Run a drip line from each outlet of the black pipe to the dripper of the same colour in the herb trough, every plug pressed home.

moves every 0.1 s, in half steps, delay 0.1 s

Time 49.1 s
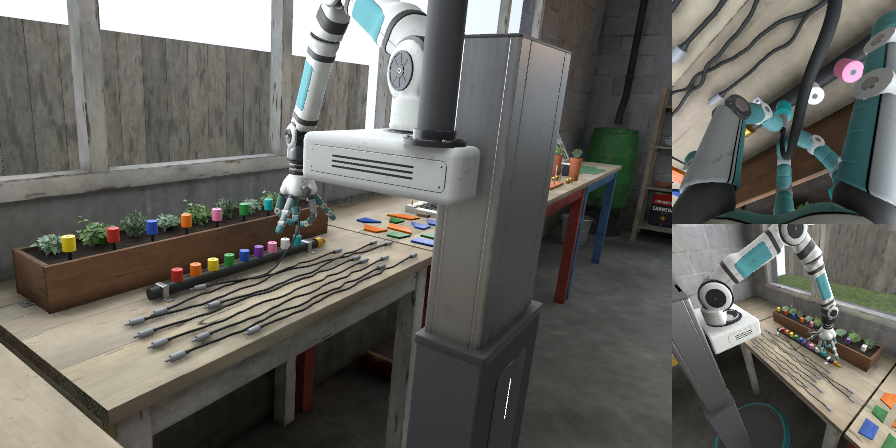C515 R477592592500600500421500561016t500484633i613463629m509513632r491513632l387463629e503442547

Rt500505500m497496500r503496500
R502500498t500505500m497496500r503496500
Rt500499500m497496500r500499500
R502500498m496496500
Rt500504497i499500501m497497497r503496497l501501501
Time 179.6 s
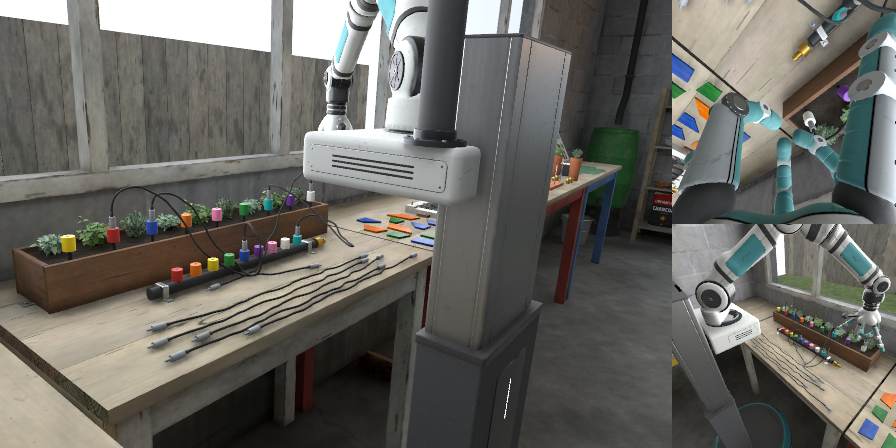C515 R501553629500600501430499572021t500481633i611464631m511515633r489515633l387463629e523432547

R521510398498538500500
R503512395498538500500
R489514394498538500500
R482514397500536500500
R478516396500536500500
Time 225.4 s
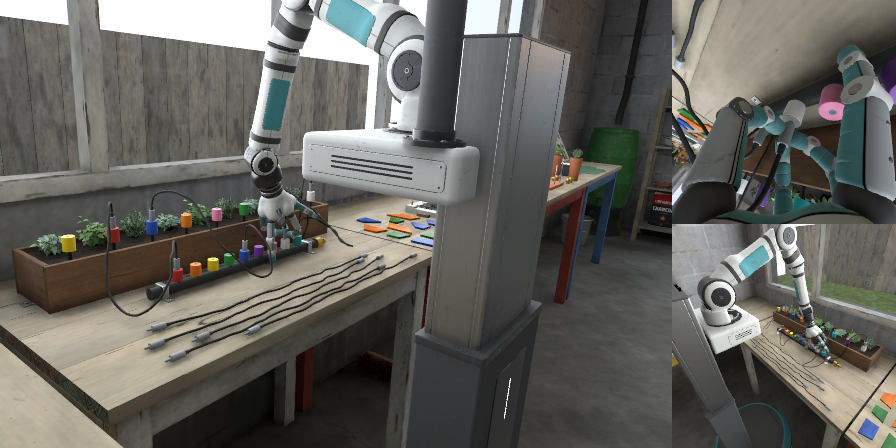C515 R470598584522590536422494562007t500488632i592470644m505512632r493507630l399468639e483447534

R502484498470498517500t500496501i517494488m505501501r498506503
R502482498473498515500t500496501i513496490r498504502
R502482498475498516500t500498500m503501500l494498495
R500484498475498516500t500499500m500500499l494498495
R502486498475498516500t500501500l494498495
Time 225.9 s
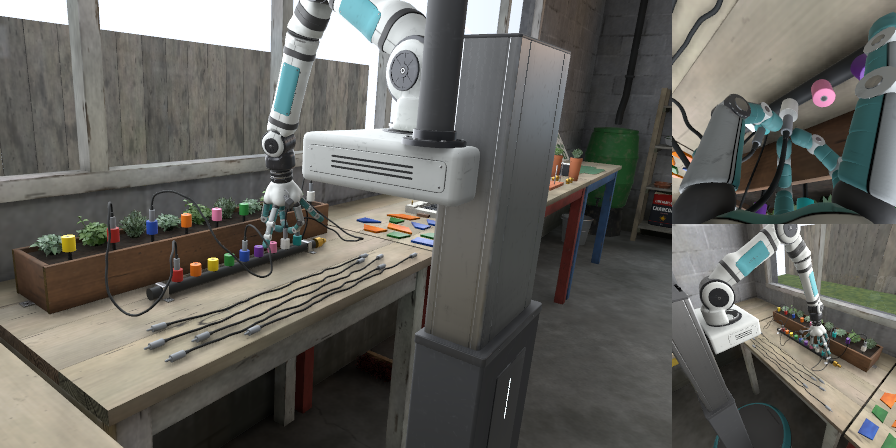C515 R470594583508599513421498562017t500483633i612464630m510513633r491513633l393465634e493441539

R500488498477498514500t500501500m499500500
R500492498l498499498
R500496498495498503500l498499498
hold
hold
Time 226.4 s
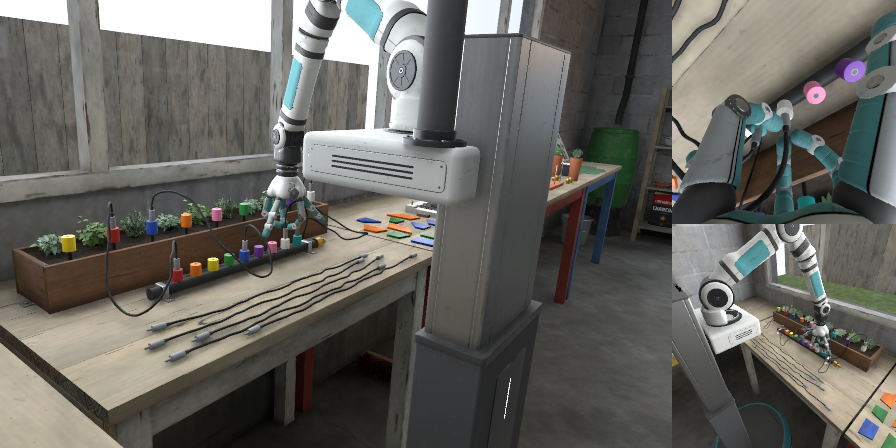C515 R469592582500600500421500561016t500484633i612464630m509513633r491513633l388463630e498440542

hold
hold
hold
hold
hold
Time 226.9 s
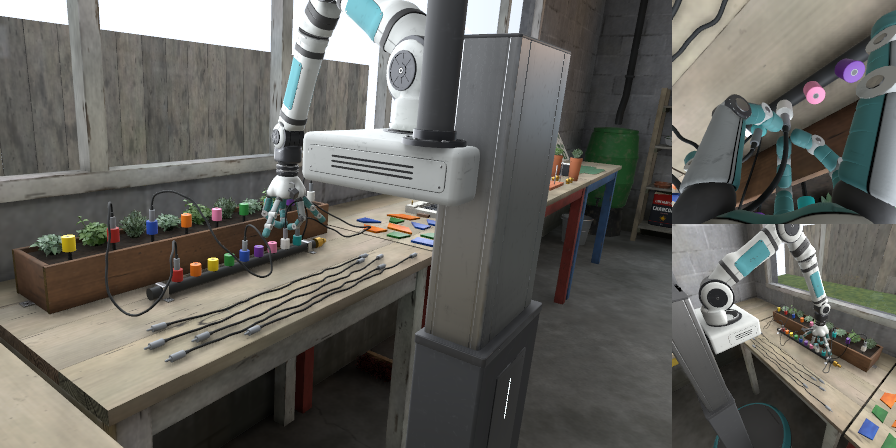C515 R469592582500600500420500561016t500484633i612464630m509513633r491513633l387463629e498440542

hold
hold
hold
hold
hold
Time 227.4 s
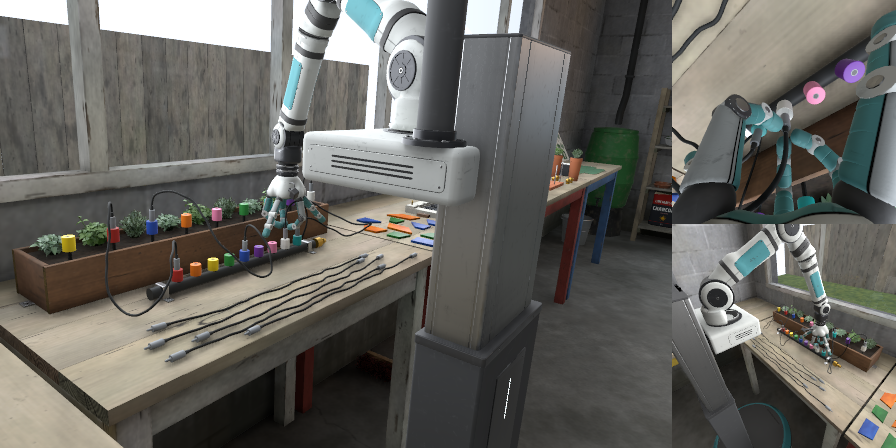C515 R469592582500600500420500561016t500484633i612464630m509513633r491513633l387463629e498440542

hold
hold
hold
hold
hold
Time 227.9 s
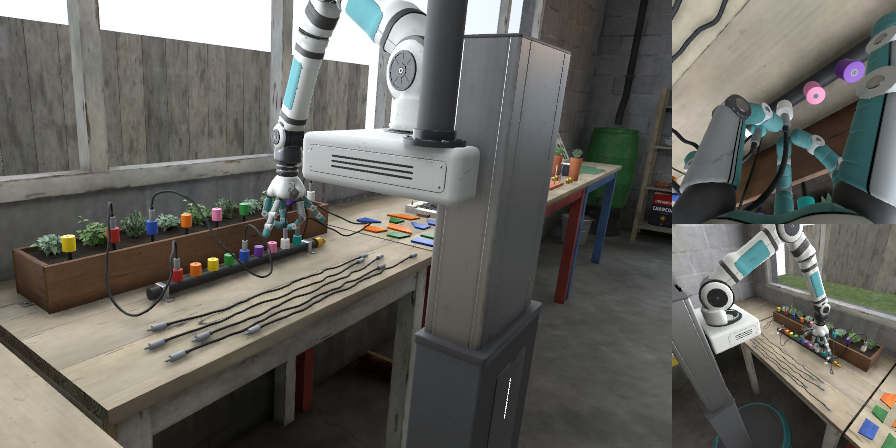C515 R469592582500600500420500561016t500484633i612464630m509513633r491513633l387463629e498440542

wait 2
Rt500502500m499498500r501498500
R503500496t500505500m497496500r503496500
Rt500505500m497496500r503496500
Rt500505500m497496500r503496500
R500500500t500505500m497496500r503496500
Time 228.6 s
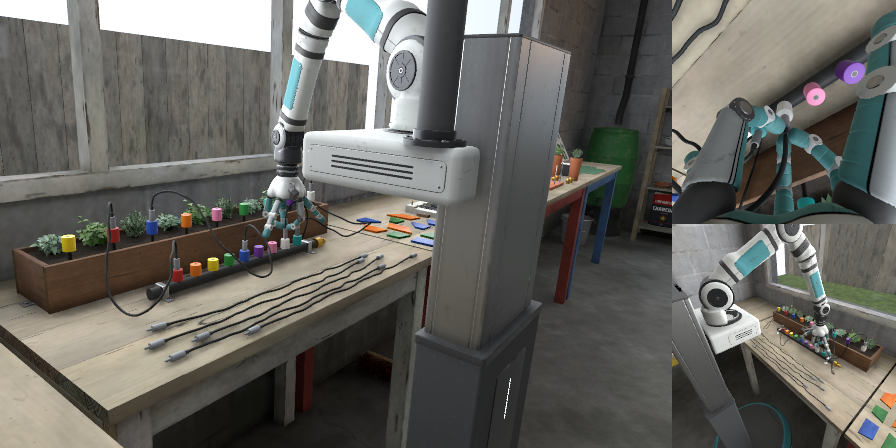C515 R469592582500600500420500561008t500489633i612464630m507510633r493510633l387463629e498440542

R500502500t500500499m499499499r504495499
R502506500t500505497m497496497r503496497
R504514499t500513489i496501504m492490490r508490490l503501502
R505520497t500520483i494502505m489485485r511486485l506502505
R505524495t500521481m488483483r512484483l506502505
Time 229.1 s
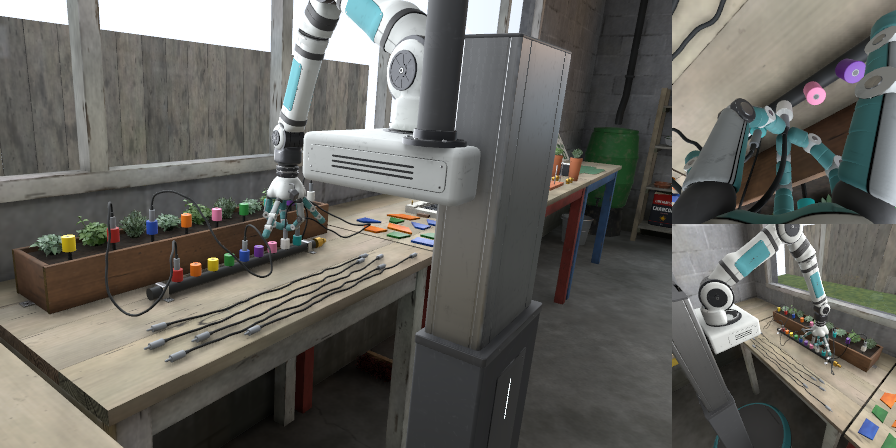C515 R469593582500600500420500561007t500489634i611464631m507509633r493508634l389464631e498441543

R505520497i494502505l506502505
R505518495i494502505l506502505
Ri494502504l506502505
Ri494502504l506502504
Ri493502504l506502504
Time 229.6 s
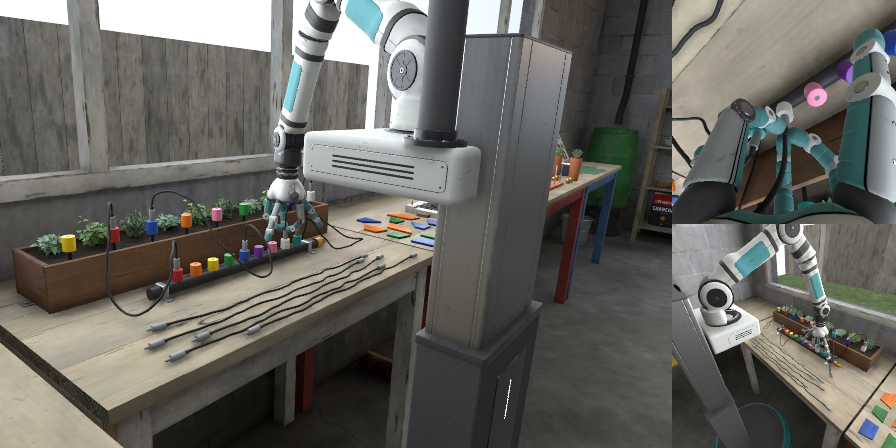C515 R469594582499600500420499561007t500489633i601467639m507510633r493509633l397466637e497442543

Ri493502504l506502504
Ri493502504l506502504
Ri493502504l506502504
hold
hold
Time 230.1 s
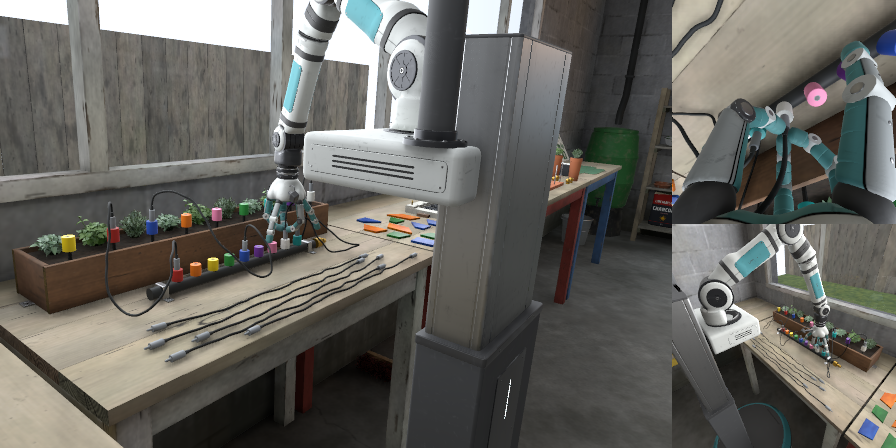C515 R469594582499600500420499561007t500489633i592470644m507510633r493509634l404468642e497442543

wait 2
R503510496t500520482m488484484r512485484
R502504498t500513488i507498496m492490489r507491489l495499497
R502502498t500500496i513496492m499499496r500501496l486496490
R502498500t500493499i521493485m503505499r496506499l485495489
R505486505t500492500i518494487m504506500r495507500l486496489
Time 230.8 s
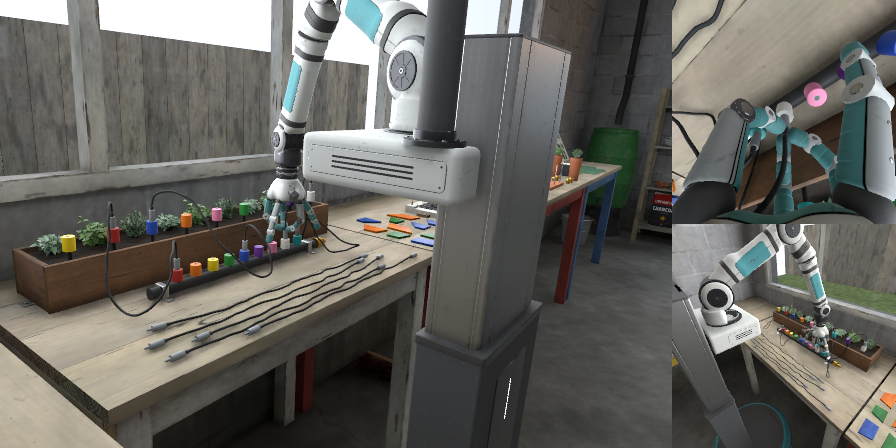C515 R469594582500600500420500561007t500489633i595469642m507510633r493509633l401468640e498442543

R508470512t500492501i511496491
R508452514t500497501i505498496m502503501r498503501
R506436513
R506418509t500501500
R507404505
